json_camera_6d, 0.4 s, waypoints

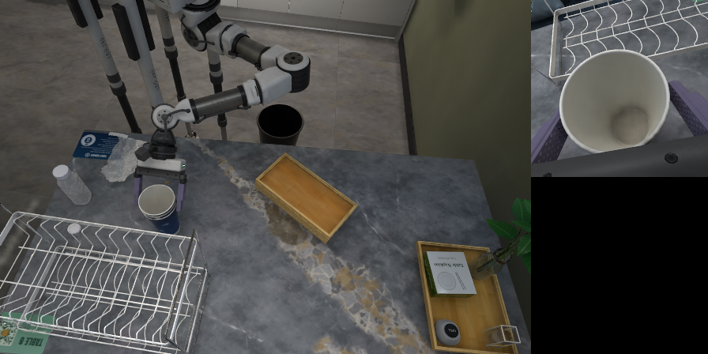R -278 69 905, -12 98 13, -99 -13 5, 101. Base. Camera 1704, 4 -54 -84
{"arm": {"position": [-0.278, 0.069, 0.905], "rotation": [-0.065, 0.124, -0.990, -0.990, -0.129, 0.049], "gripper": 0.101}, "base": [0.000, 0.000, 0.000]}

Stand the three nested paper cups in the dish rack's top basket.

{"arm": {"position": [-0.278, 0.069, 0.906], "rotation": [-0.066, 0.125, -0.990, -0.990, -0.129, 0.050], "gripper": 0.097}, "base": [0.000, 0.000, 0.000]}
